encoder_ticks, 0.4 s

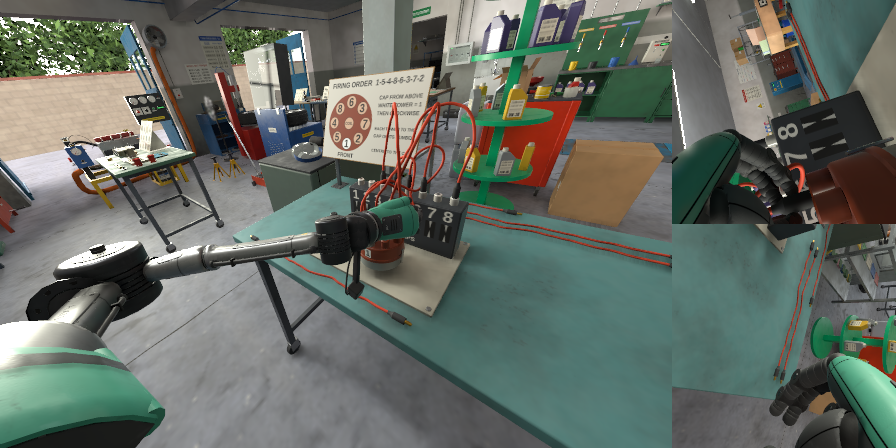R joints 119 76 -61 110 87 -103 -30, 458 -381 1148, 22 -57 -80, 67 68 -30, 24, tips 15 27 125, 24 66 125, 7 66 125, -10 41 66, -21 39 59. L joints 75 64 -71 123 9 -40 -1, 620 166 949, 89 29 -36, -35 93 -10, 11, tips 15 -35 124, 22 -62 125, 4 -60 125, -10 -43 56, -22 -42 51. Torso joints 172. Base. Head 30 22. Camera 179 46 1235, 70 46 -54, 49 -87 -11
3406,2911,1351,3297,3041,876,1711,24,15,27,125,24,66,125,7,66,125,-10,41,66,-21,39,59,2900,2773,1244,3450,2155,1592,2035,11,15,-35,124,22,-62,125,4,-60,125,-10,-43,56,-22,-42,51,172,0,0,2048,2389,2298

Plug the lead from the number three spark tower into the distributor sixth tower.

3406,2911,1351,3298,3041,876,1711,24,15,27,125,24,66,125,7,66,125,-10,41,65,-21,39,59,2900,2779,1247,3471,2158,1575,2038,19,14,-29,124,22,-65,125,5,-63,125,-10,-42,60,-22,-41,53,172,0,0,2048,2387,2298
